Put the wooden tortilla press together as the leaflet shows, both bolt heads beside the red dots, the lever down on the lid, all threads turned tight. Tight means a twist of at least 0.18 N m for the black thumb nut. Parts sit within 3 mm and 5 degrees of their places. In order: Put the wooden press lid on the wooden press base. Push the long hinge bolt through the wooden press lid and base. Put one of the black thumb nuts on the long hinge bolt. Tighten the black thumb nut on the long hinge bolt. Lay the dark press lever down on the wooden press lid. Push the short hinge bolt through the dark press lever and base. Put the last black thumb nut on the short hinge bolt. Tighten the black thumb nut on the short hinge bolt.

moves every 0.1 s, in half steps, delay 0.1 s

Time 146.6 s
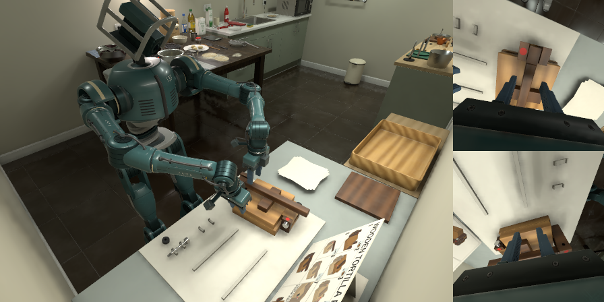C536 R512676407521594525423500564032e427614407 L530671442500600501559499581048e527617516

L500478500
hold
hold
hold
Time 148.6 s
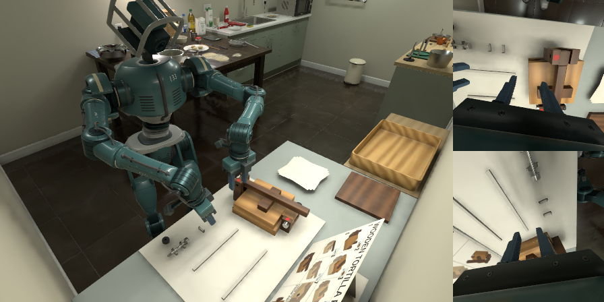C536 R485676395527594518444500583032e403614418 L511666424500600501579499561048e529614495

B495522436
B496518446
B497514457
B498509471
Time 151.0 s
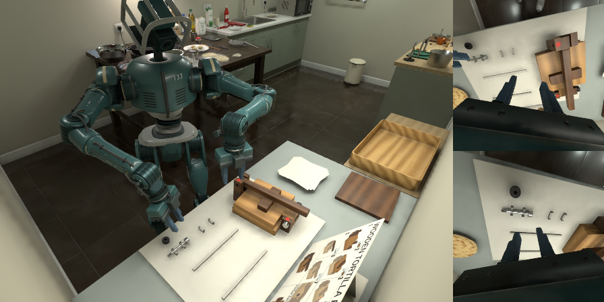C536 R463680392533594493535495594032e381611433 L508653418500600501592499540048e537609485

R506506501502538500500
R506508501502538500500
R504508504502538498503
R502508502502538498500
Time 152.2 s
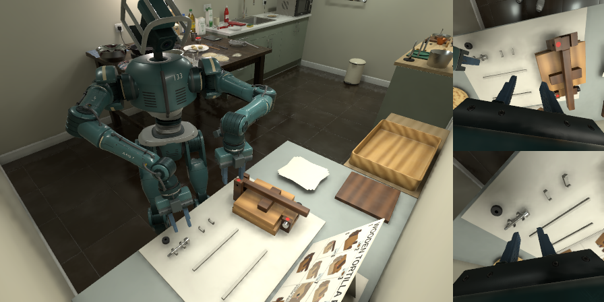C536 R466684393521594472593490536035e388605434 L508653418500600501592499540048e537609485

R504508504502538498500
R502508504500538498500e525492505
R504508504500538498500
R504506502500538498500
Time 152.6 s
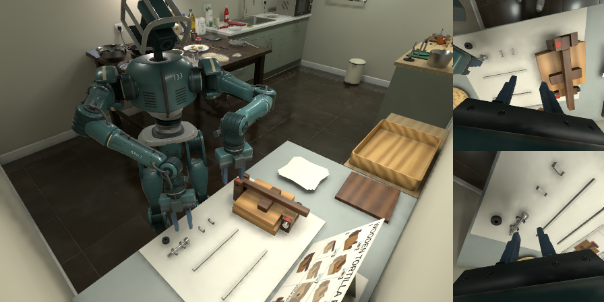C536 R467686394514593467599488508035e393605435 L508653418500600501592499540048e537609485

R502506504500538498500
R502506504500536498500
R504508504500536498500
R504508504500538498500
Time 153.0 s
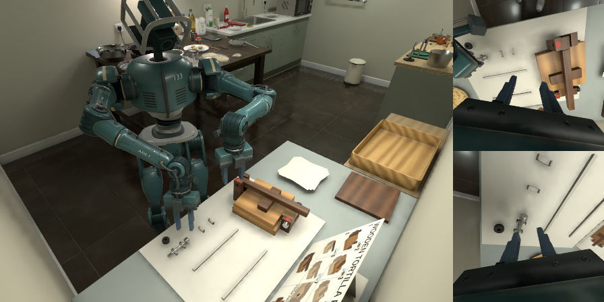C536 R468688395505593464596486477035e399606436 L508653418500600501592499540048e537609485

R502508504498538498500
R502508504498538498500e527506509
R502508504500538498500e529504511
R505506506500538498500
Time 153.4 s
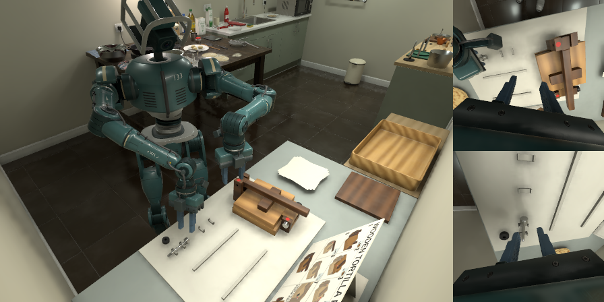C536 R468689395497593463587485454035e404607438 L508653418500600501592499540048e537609485

R505506506498534498500
R502506504498528498500
R500504502498520498500
hold
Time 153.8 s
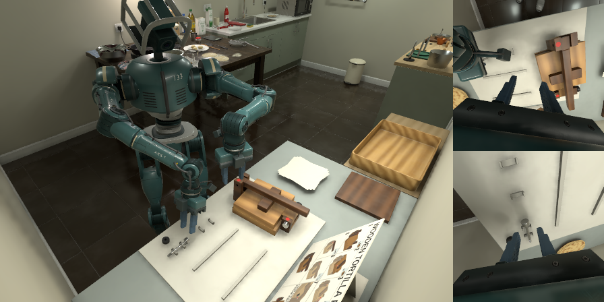C536 R469690396490593464574483435035e409609440 L508653418500600501592499540048e537610485

R500500502500502500500
R500500500
hold
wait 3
R500510498
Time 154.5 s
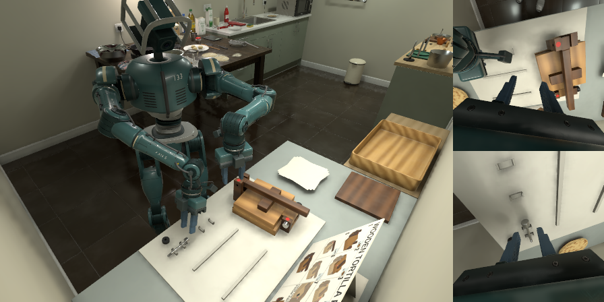C536 R469690396489593464572482433035e410610440 L508653418500600501592499540048e537610485

R498522496500498500500
R498536496
R497542494500498500500
R500538496
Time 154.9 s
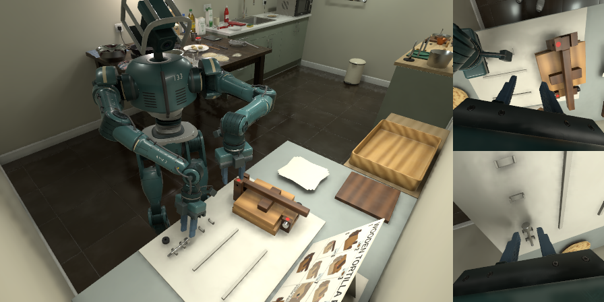C536 R469696396489593464573483434035e410613440 L508653418500600501592499540048e537610485

R500528498
R500522500
R500518500
R500514500
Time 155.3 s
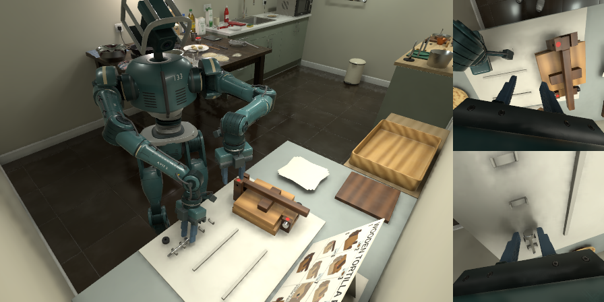C536 R468702395490593464573483434035e411618441 L508653418500600501592499540048e537610485

R500510500
hold
hold
R500504500500500500495
hold
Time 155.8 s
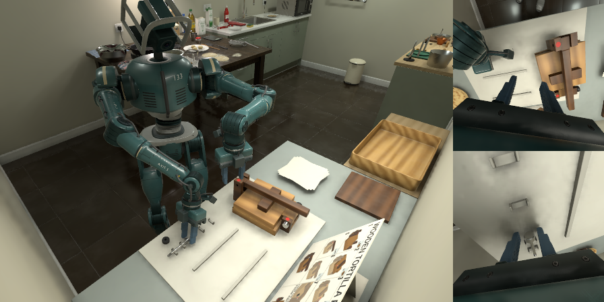C536 R469703395490593464573482434035e412619441 L508653418500600501592499540048e537610485

hold
R502502498500500500495
hold
R500502498500500500495
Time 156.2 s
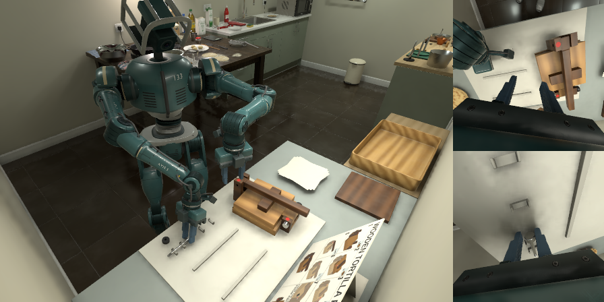C536 R469703395489593464574483435026e412619442 L508653418500600501592499540048e537610485

hold
R500500500500500500495
hold
R500500500500500500495
hold
R500490500e500486500
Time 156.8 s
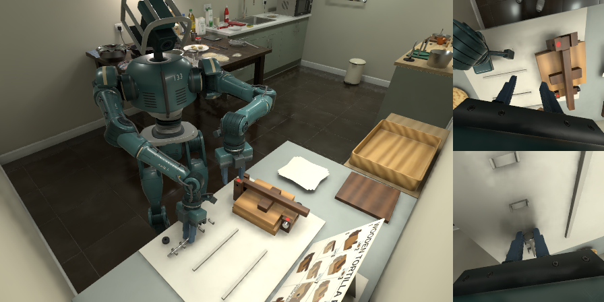C536 R469704395489593464574483435021e412619442 L508653418500600501592499540048e537610485

R500478500
R500462500
R500454500
R500456500
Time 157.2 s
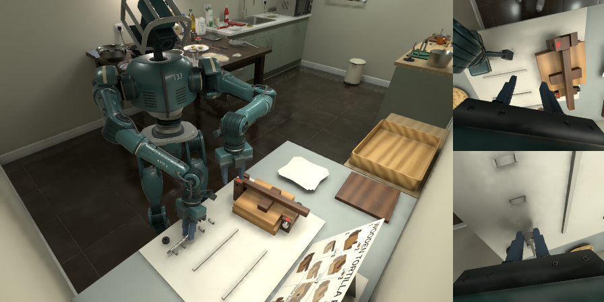C536 R469698395489593464574483435021e412616441 L508653418500600501592499540048e537609485

R500468500
R500484500
hold
hold
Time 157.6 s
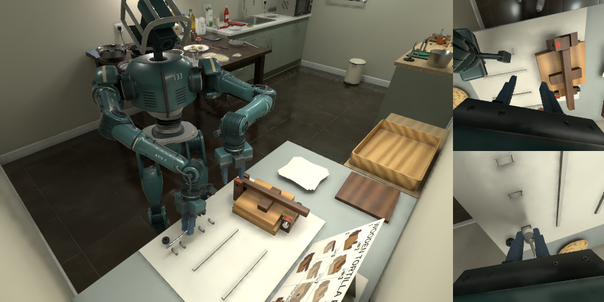C536 R469692395489593464574483434021e410611440 L508653418500600501592499540048e537609485

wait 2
R488494485 L493506505502494500500
R472488467 L485512510504486502500
R453480443 L476518517507476505500
R439474426e462486486 L468522522509470507500e504508502
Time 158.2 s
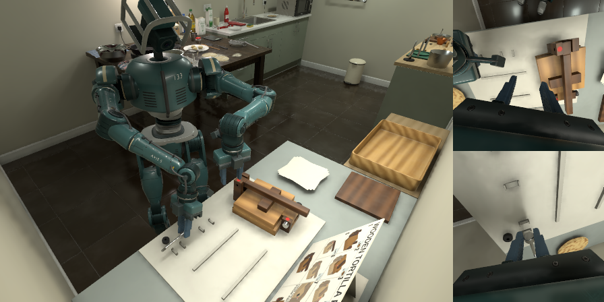C536 R465691390489593464574483435021e408611439 L506655419499600503588499547048e537610485

R432470419 L463526524511466507500e498514498
R430468417 L458528523511464507500
R430470417 L456528521511464509500
R432470419 L456524517509464509500
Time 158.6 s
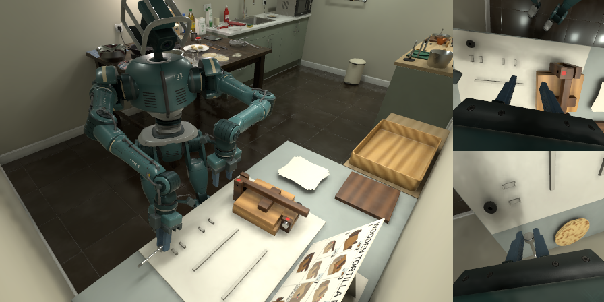C536 R450684373489593464574483434021e400610436 L498660424493599509574499568048e537613485

R447478438 L451526516509466509500
R463484458 L451524512507466511497
R483492478 L451524508507464511500
R495496493 L450522506505464511500
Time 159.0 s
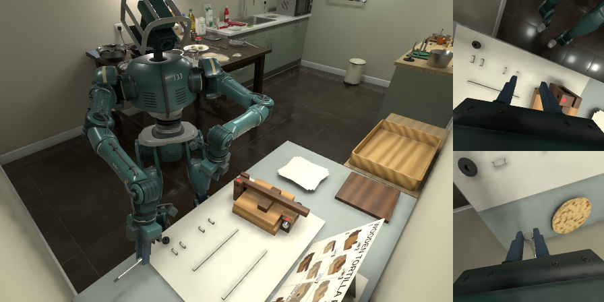C536 R440680361489593464574483434021e398612436 L488666427482598512554499584045e536618484

L450524502505464511500
L452522499505464511500
L449522496503466512500
L449520492504466514500
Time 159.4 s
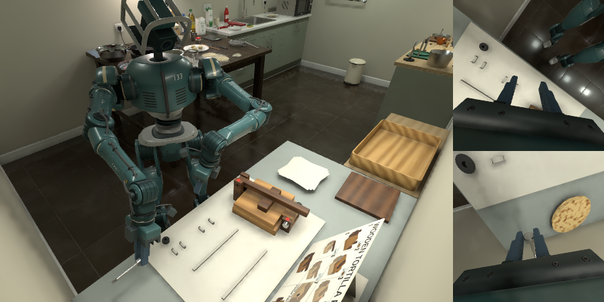C536 R440680360489592464574483434021e398612436 L477671427472595509529499596045e534623484

L450520490502464514500
L454520485501464512500
L456520483501464512500
L457520479499464512497
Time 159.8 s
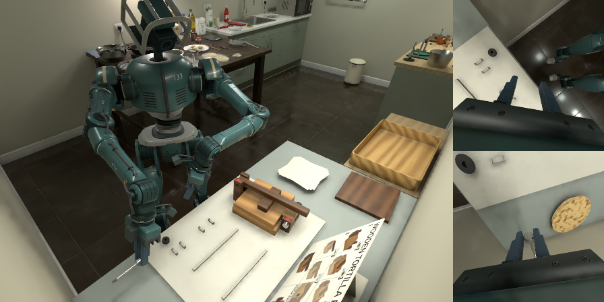C536 R440680360489592464574483434021e398612436 L466675424461592502503499600045e532628483

L457518477497464512500
L461518474497466512500
L465518472497466512500
L468518469497464512500
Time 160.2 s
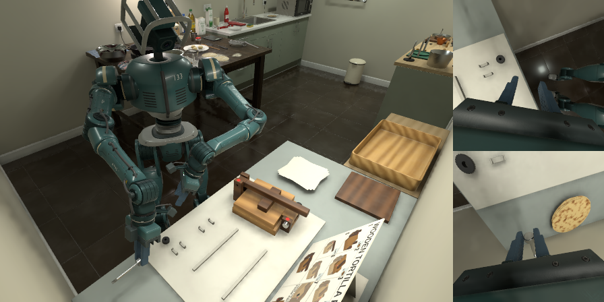C536 R440680360489592464574483434021e398612436 L458679418454588490477500597042e530632483

L470516467495464513500
L474516467493464513500
L478516466493464511500
L480514464493464511500
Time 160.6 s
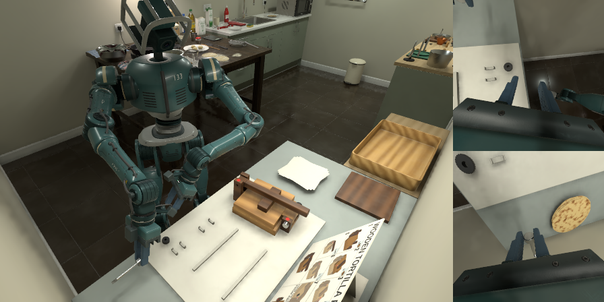C536 R440680360489592464574483434021e398612436 L452683411452583474452500588042e527637483

L484514464493464511500
L490514463491464509500
L494514462491464509500
L496514464491464509500
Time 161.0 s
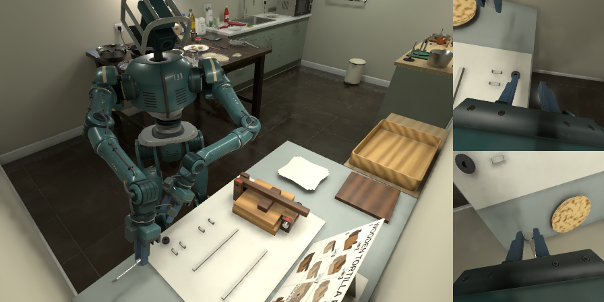C536 R440680360489592464574483434021e398612436 L449686403455578456430500572042e524640483

L500514466491464509500
L502512468491466507500
L503508473491474505500
L504506481494482505500
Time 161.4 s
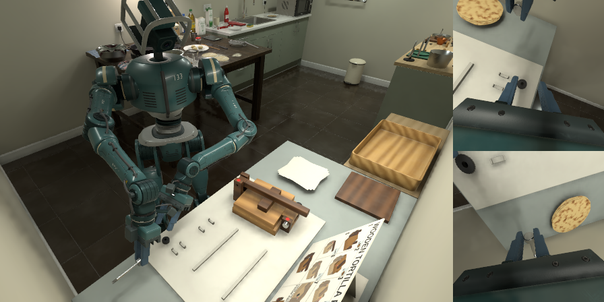C536 R440680360489592464574483434021e398612436 L449689396464572441415500552042e520645483

L505502491496490502500
hold
hold
hold
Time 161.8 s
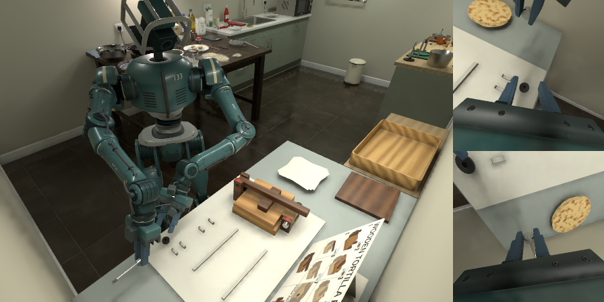C536 R440680360489592464574483434021e398612436 L449690395466570437412500547042e519647484

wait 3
L500512498
L499524494
L499538492502500500500
R500500500 L499546492
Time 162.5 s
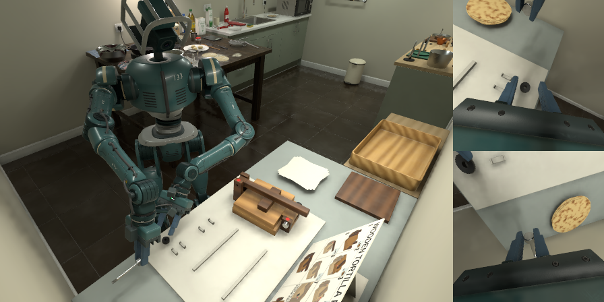C536 R440680360489592464574483434021e398612436 L449693394467570437412500547042e518648484

L499542494
L500530496500498498500
L500522498
L500520500500500500500
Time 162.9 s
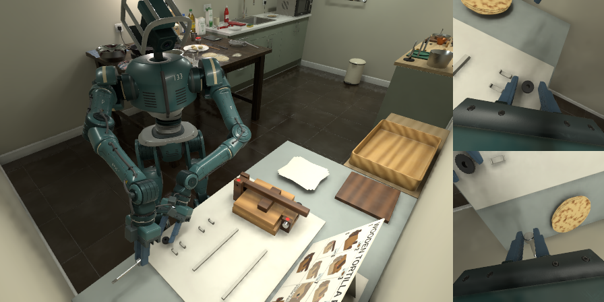C536 R440680360489592464574483434021e398612436 L449701393468571438411500546042e515651484

L500516500
L500510500
L500504500
hold
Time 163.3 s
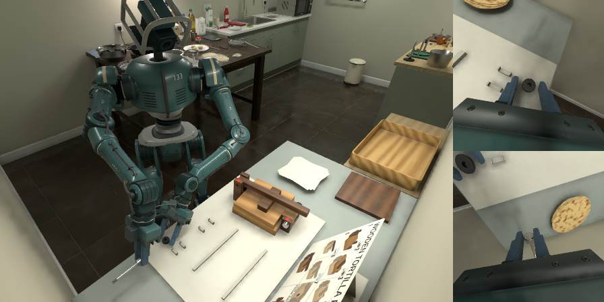C536 R440680360489592464574483434021e398612436 L449704393467571438412500547042e514652484

L500500500500500500460
L500500500500500500460
L500500500500500500461
hold
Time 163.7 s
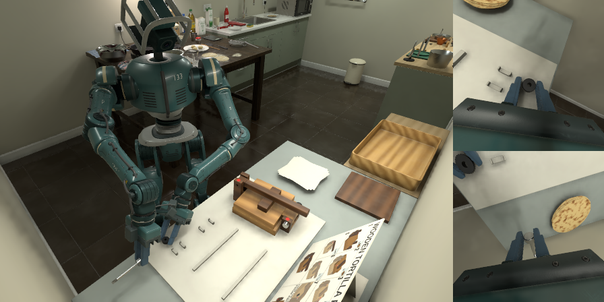C536 R440680360489592464574483434021e398612436 L449704393467571438412500547026e514652484

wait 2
L500498500
L500490500
L500478500
L500466500
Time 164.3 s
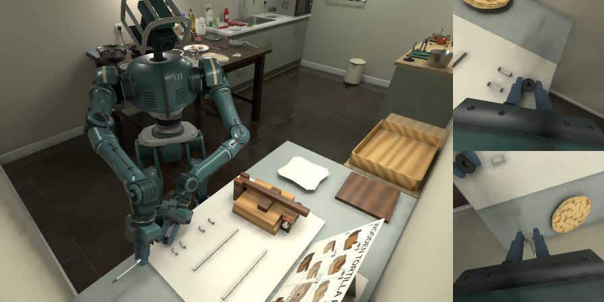C536 R440680360489592464574483434021e398612436 L449703393467571438412500547026e514652484

L502460500
L500464502
L500474502
L500486500
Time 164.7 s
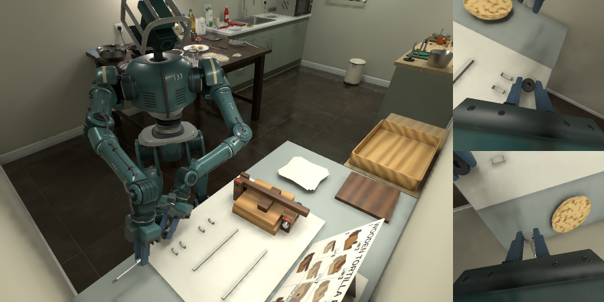C536 R440680360489592464574483434021e398612436 L449696393467571438412500547026e516649483

hold
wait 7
L498498500
hold
hold
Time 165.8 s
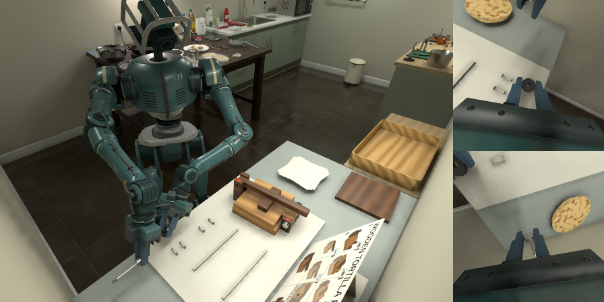C536 R440680360489592464574483434021e398612436 L449694393467571438412500547026e516649483

hold
L496500517
L490500537
L483502564e523514522
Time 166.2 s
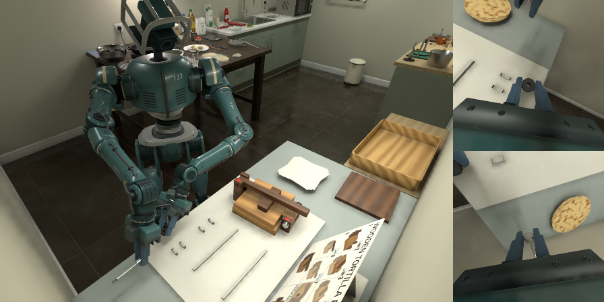C536 R440680360489592464574483434021e398612436 L448694395467571438412500547026e517649484

L477500583e525518527
L472500592e522526530
L474502590e515526528
L480502571
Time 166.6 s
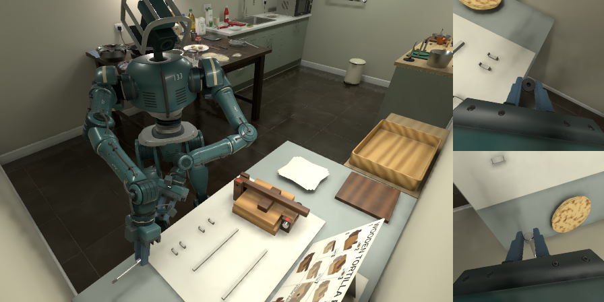C536 R440680360489592464574483434021e398612436 L443694413467571438412500547026e522653489

L485500548
L493500523
L499502508
hold
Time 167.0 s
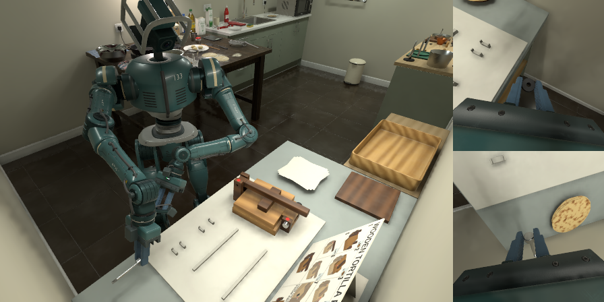C536 R440680360489592464574483434021e398612436 L440694422467571438412500547026e523657493

hold
B500500501
B500498506
B500495516
B499492528
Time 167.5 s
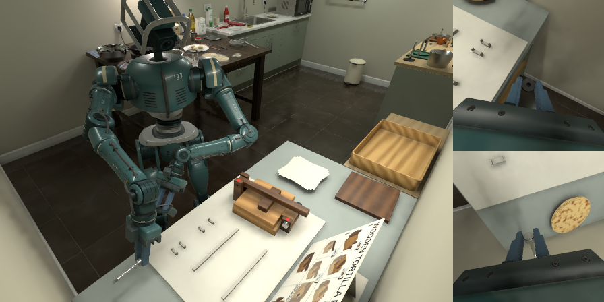C536 R442680360489592463574483435021e399612435 L441694422468571438411500546026e523657495

B499489539
B499487549
B499484558
B499482565
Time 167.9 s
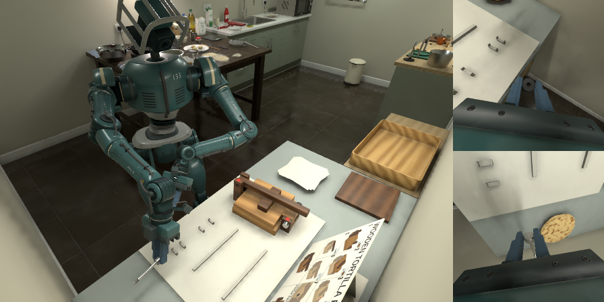C536 R456680362493592463581483443021e406612432 L450694423474571435407500536026e524657503

B499480571
R500500500500500498500 B499479576
B499478579
B499478579
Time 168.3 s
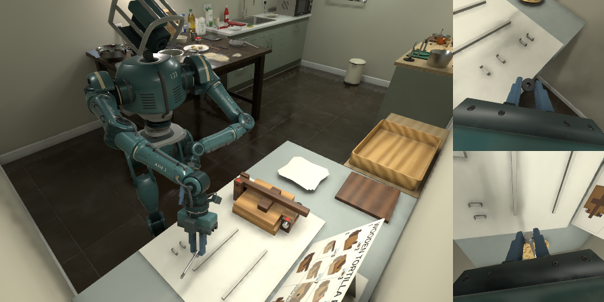C536 R485680369501593462591483461021e421612427 L465694427489571431401500516026e521657521

B499479578
B499480575
B499481571
B499482564
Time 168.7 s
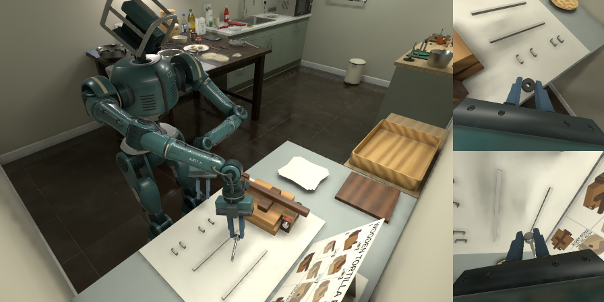C536 R514680384510593463597483483021e438612425 L482694436505571430400500493026e514657541

B499484556
B499487547
B499490537
B499493526
